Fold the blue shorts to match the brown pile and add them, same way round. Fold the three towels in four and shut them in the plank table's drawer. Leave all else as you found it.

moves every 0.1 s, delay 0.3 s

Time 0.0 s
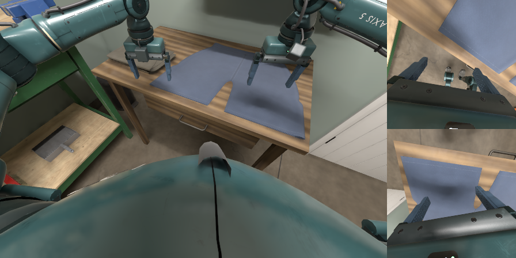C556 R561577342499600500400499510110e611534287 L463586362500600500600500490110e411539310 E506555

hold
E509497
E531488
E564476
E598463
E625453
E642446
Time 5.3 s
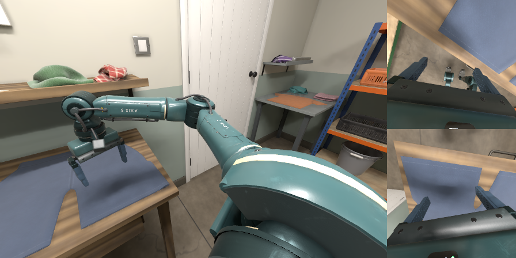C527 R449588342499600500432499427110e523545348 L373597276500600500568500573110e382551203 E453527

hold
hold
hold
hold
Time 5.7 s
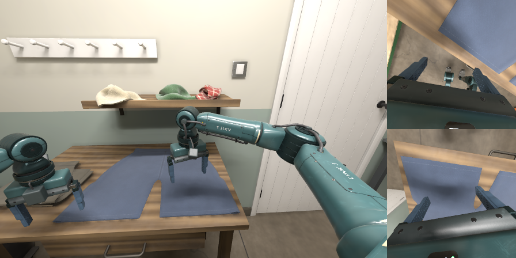C521 R507590353499600500406499466110e575548325 L410600329500600500594500534110e385553259 E480521

hold
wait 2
R500499500 L500499500
R500496500e500496500 L500496500e500496500
R500490500e500490500 L500490500e500490500
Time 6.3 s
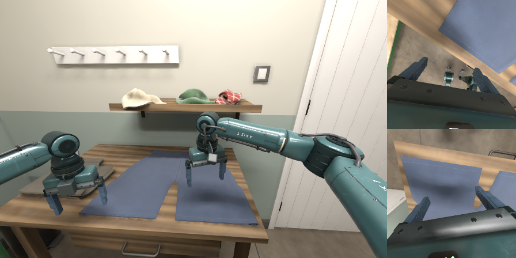C521 R513591353499600500405499470110e580548322 L414600333500600500595500530110e386554265 E483520

R500485500e500484500 L500485500e500484500
R500480500e500480500 L500480500e500480500
R500476500e500478500 L500476500e500478500
R500473500e499476500 L500473500e500476501
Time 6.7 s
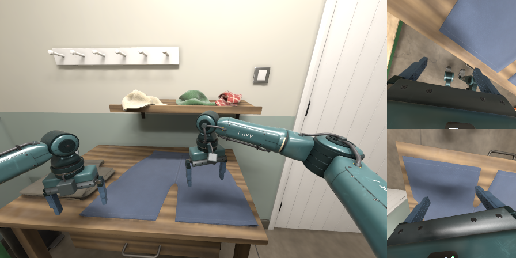C521 R513590353499600500405499470110e580548322 L414600333500600500595500530110e386553265 E483520

R500477500e499479500 L500477500e500479500
R500483500e500484500 L500483500e500484500
R500483500e500483500 L500483500e500484500
R500483500e500483500 L500483500e500483500
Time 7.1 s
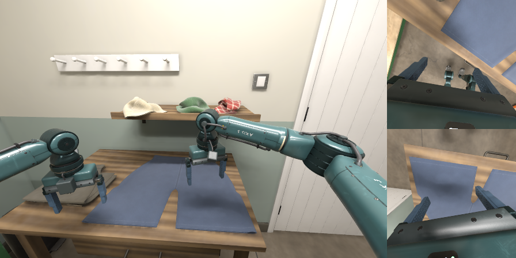C521 R513588353499600500405499470110e579546322 L414598333500600500595500530110e386552265 E483520

R500484500e500484500 L500484500e500484500
R500486500e500485500 L500486500e500484501
R500486500e500485500 L500486500e500484501
R500485500e500485500 L500485500e500485500
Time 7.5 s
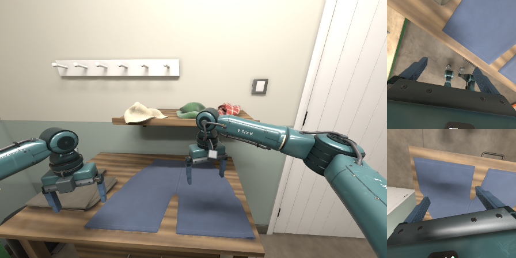C521 R513588353499600500405499470110e579547322 L414598333500600500595500530110e386553265 E483520

R500485500e500485500 L500485500e500486500
R500485500e500485500 L500485500e500486500
R500485500e500486500 L500485500e500485501
R500485500e500486500 L500485500e500485501
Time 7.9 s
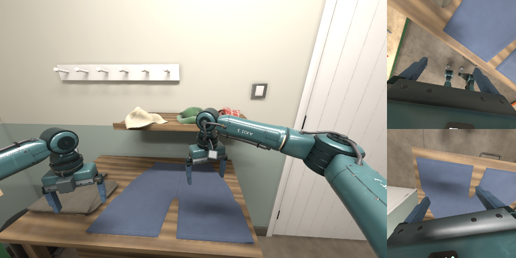C521 R513588353499600500405499470110e580546322 L414598333500600500595500530110e386552265 E483520

R500486500e500486500 L500486500e500485501
R500487500e500485500 L500487500e500486500
R500486500e500485500 L500485500e500486500
R500485500e500485500 L500485500e500486500
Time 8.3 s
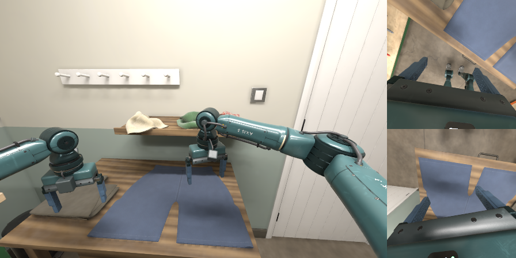C521 R513588353499600500405499470110e580546322 L414598333500600500595500530110e386552265 E483520

R500485500e500485500 L500485500e500485500
R500485500e500485500 L500485500e500485500
R500485500e500486500 L500485500e500484501
R500485500e500486500 L500486500e500485501
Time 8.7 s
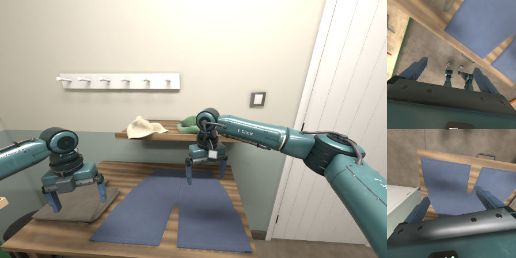C521 R513588353499600500405499470110e580546322 L414598333500600500595500530110e386552265 E483520

R500486500e500486500 L500486500e499486500
R500486500e500485500 L500486500e500486500
R500487500e501486500 L500487500e499485500
R500491500e501487500 L500491500e500487500
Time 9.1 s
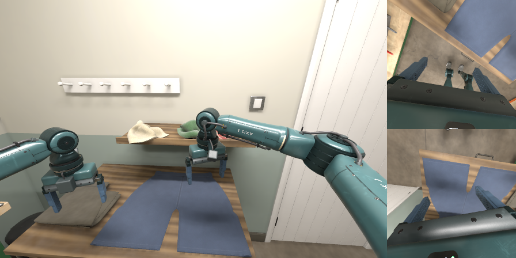C521 R513588353499600500405499470110e580546322 L414598333500600500595500530110e386552265 E483520

R500496500
hold
hold
hold
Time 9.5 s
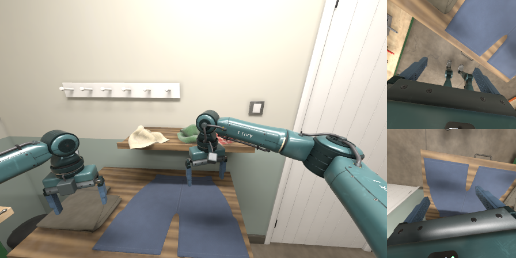C521 R513591353499600500405499470110e580548322 L414600333500600500595500530110e386554265 E483520

hold
hold
B501503498
B504507494
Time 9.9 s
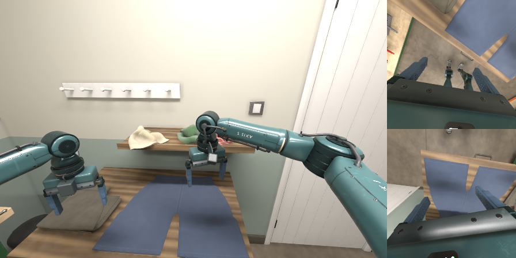C521 R513591353499600500405499470110e580548322 L414600333500600500595500530110e386554265 E483520

B507513489
B509517484
B511522480
B514526477
B516529474
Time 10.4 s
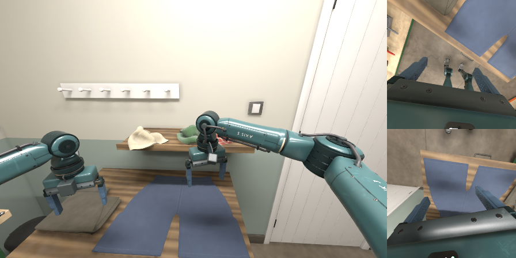C521 R513591353499600500405499470110e580548322 L414600333500600500595500530110e386554265 E483520

B517532471
B518535469
B519536468
B520537467
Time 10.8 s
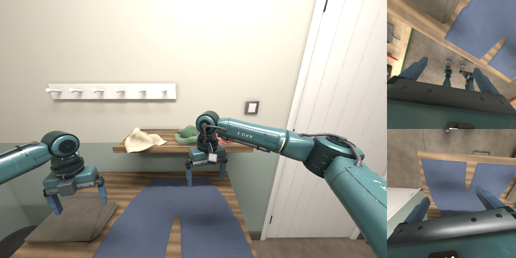C521 R513591353499600500405499470110e579548321 L414600333500600500595500530110e385554266 E483520

B521537466
B521537466
B520537467
B519536469
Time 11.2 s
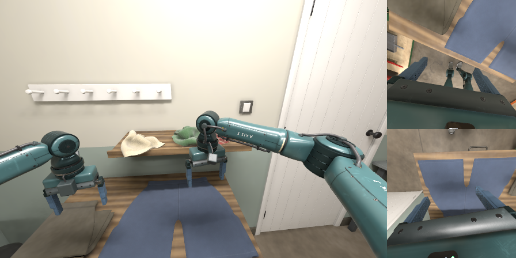C521 R513591353499600500405499470110e579548321 L414600333500600500595500530110e385554267 E483520

B517533471
B516530473
B514526476
B512523480
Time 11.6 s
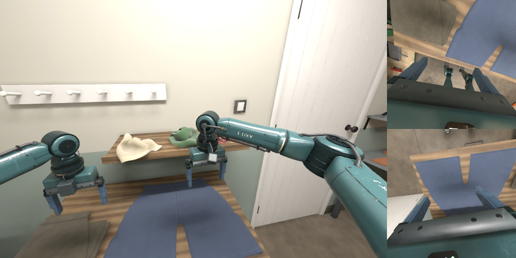C521 R513591353499600500405499470110e580548322 L415600333500600500595500530110e387554265 E483520

B510518483
B507514487
B505509492
hold
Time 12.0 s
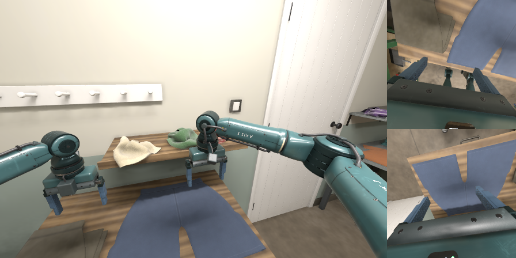C521 R513591353499600500405499470110e580548321 L414600333500600500595500530110e386554266 E483520

hold
hold
hold
hold
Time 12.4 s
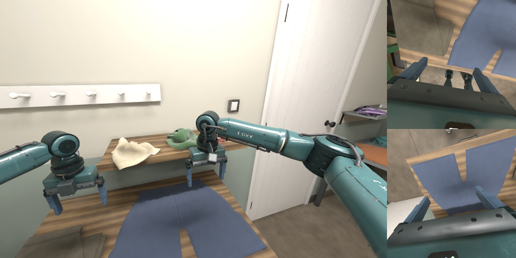C521 R513591353499600500405499470110e580548322 L415600333500600500595500530110e387554265 E483520

hold
E513514
E538542
E567574
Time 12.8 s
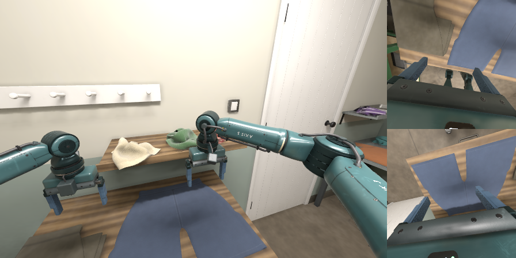C521 R513591353499600500405499470110e580548322 L414600333500600500595500530110e386554265 E483520

E586595
E586596
E567574
hold
